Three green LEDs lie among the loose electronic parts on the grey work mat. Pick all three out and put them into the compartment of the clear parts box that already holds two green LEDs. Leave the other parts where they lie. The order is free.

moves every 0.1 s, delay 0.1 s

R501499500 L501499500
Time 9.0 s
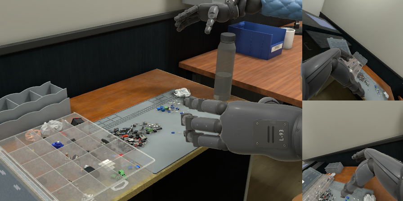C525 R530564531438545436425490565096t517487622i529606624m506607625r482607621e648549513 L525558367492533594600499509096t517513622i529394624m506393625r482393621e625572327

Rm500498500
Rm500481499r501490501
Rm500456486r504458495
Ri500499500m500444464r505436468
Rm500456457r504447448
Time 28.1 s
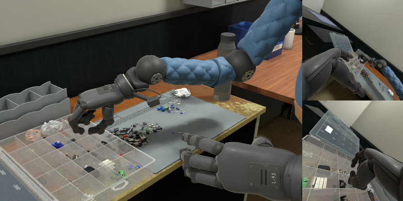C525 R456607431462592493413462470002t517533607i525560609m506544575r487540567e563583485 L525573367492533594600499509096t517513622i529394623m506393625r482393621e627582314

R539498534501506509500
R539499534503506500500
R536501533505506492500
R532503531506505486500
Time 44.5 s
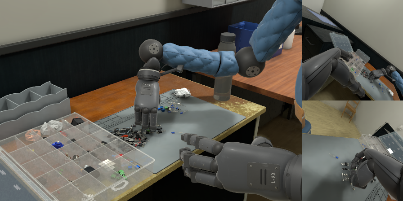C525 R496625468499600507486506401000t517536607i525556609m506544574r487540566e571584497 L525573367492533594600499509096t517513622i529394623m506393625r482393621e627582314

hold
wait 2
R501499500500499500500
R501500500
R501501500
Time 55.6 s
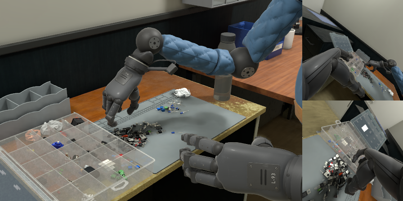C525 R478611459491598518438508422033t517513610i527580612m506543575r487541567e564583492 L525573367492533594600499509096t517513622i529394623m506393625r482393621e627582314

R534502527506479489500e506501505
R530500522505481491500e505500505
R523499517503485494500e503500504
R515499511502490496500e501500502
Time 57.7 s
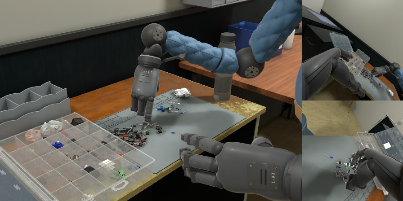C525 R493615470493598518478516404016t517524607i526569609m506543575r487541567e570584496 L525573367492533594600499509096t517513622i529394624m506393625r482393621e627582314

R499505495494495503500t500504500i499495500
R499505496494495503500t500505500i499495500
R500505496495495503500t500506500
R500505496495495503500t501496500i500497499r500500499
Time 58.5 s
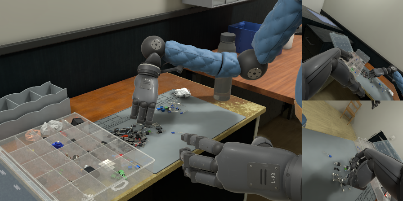C525 R491620465483598499492497400001t518532607i525554608m506544573r487540565e572585495 L525573367492533594600499509096t517513622i529394623m506393625r482393621e627582314

R500505498t500501499i500499499r500501500
R501501499t501503498i500497498m500500497r500500497
Rt501500500i500499500m500501500r500499500
Rt500501501i500502501m500500501r500499501
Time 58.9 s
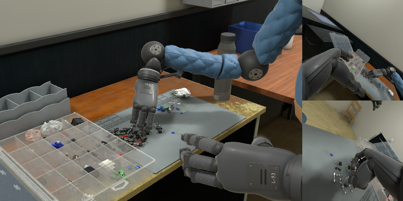C525 R491623464481598497493495400000t517535607i525555608m506544575r487541566e573585494 L525573367492533594600499509096t517513622i529394624m506393625r482393621e627582314

Rm500500502
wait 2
R500501501
R500503501
R500503500
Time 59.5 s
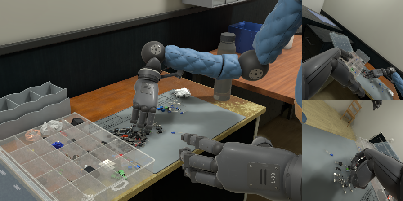C525 R491624465481598497493496400000t517536608i525556609m506544575r487540567e573585494 L525573367492533594600499509096t517513622i529394623m506393625r482393621e627582314

R500502500
R501502500
R501502500500499500500
hold
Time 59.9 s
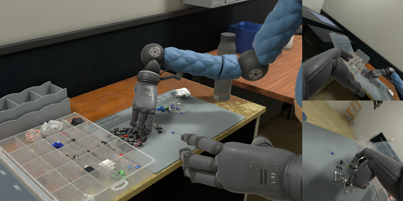C525 R491625465481598497493495400000t517536608i525556609m506544575r487540567e573585494 L525573367492533594600499509096t517513622i529394624m506393625r482393621e627582314

hold
hold
hold
R502499501
R504499501i500500501
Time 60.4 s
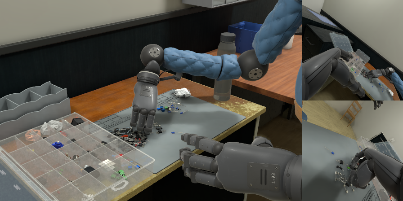C525 R491625465481598496494495400000t517536608i525556608m506544575r487540567e572585494 L525573367492533594600499509096t517513622i529394623m506393625r482393621e627582314

R505499501
R506499501
R506499501i500501501
R505499501
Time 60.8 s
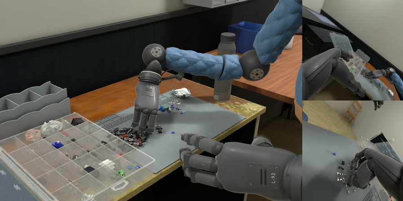C525 R493625465481598497494496400000t517536608i525556609m506544575r487540567e574586495 L525573367492533594600499509096t517513622i529394623m506393625r482393621e627582314

R505499502i500501501
R504499501
R503498501
R502496500i500500499
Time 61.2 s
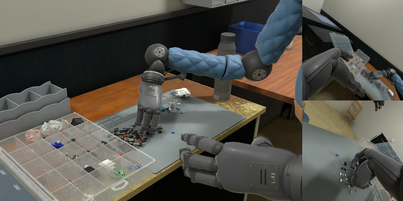C525 R494626466481598497494496400000t517536608i525557610m506544575r487540567e576586495 L525573367492533594600499509096t517513622i529394623m506393625r482393621e627582314

R501494500
R501491500e497500497
R501489500
R501493500
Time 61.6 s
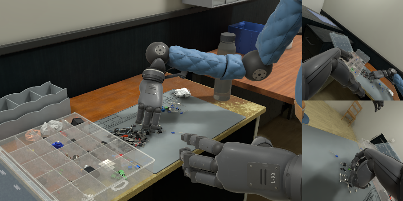C525 R495623466481598497494495400000t517536608i525557609m506544575r487540567e576586495 L525573367492533594600499509096t517513622i529394623m506393625r482393621e627582314

hold
hold
hold
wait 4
R502500500500497500500
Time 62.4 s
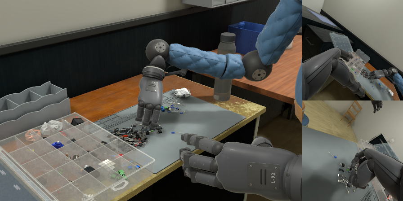C525 R495622466481598497494495400000t517536608i525557609m506544575r487540567e576586495 L525573367492533594600499509096t517513622i529394623m506393625r482393621e627582314

R503500499501494501500
R504501499501490502500
R505502499501487502500
R505502500501487502500
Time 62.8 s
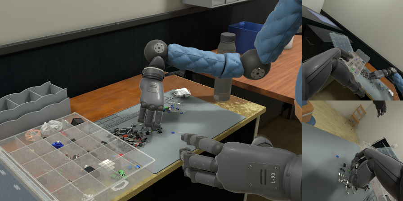C525 R496623465480598496506497400000t517536608i525557609m506544575r487540567e575585496 L525573367492533594600499509096t517513622i529394623m506393625r482393621e627582314

R504502499501488502500
R504501499501490502500
R503500500501493502500
hold
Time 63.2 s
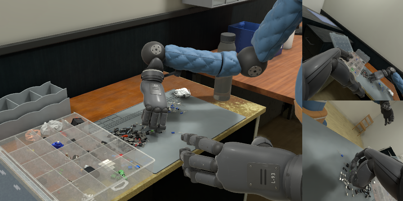C525 R497624465478597494523499403000t517536608i525557609m506544575r487540567e573584498 L525573367492533594600499509096t517513622i529394623m506393625r482393621e627582314

R501499500500499500500
hold
hold
hold
R500500500
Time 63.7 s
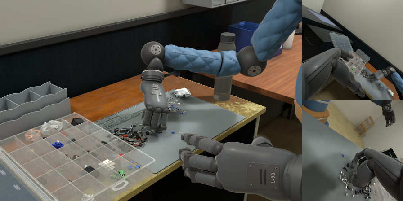C525 R497624465478597493524499403000t517536608i525557609m506544575r487540567e572584499 L525573367492533594600499509096t517513622i529394623m506393625r482393621e627582314

R500501500
R501501500
R501501500
R501502500
